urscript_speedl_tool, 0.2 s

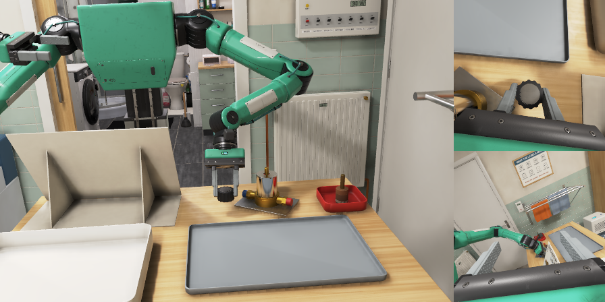R -437 79 1084, 100 7 -5, -6 23 -97, 110. L -24 488 1065, -2 84 -54, -100 0 4, 44. Base. Camera 551, -1 32 95, 100 4 0

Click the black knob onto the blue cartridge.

speedl(in_tool([0.000, 0.000, 0.000, 0.00, 0.00, 0.00]), a=5) # right
rq_move(0) # right
speedl(in_tool([0.016, -0.102, -0.181, 0.12, 0.01, -0.19]), a=5) # left
rq_move(176) # left
set_base([0.000, 0.000, 0.00])
